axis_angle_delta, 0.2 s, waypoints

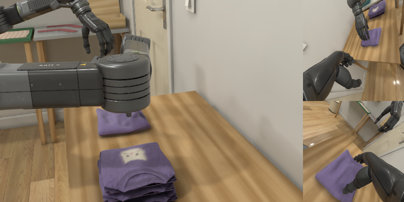R 471 19 58, 0 0 -100, -1 100 0, 96, tips 15 -11 123, 21 104 125, 4 105 125, -12 106 122, -28 103 103. L 485 312 162, 0 0 -100, -50 87 0, 58, tips 15 -10 124, 21 -83 126, 4 -83 125, -12 -84 122, -27 -86 109. Base. Camera 147 -993 489, 36 86 -37, 91 -40 -5

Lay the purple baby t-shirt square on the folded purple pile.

right position: 0.4 -0.5 0.3; rotation: 0.84 0.22 -0.50 1.1; gripper: 8.0; thumb: 0.0 1.1 0.1; index: 0.0 -1.2 0.1; middle: 0.0 -1.2 0.0; ring: 0.0 -1.1 0.0; little: 0.1 -0.7 0.4
left position: -0.8 -1.9 -0.3; rotation: 0.23 0.13 -0.96 2.6; gripper: 3.6; thumb: 0.0 -1.1 0.0; index: 0.0 1.2 0.0; middle: 0.0 1.2 0.0; ring: 0.0 1.2 0.0; little: 0.0 1.1 0.0
base: 0.0 0.0 0.0
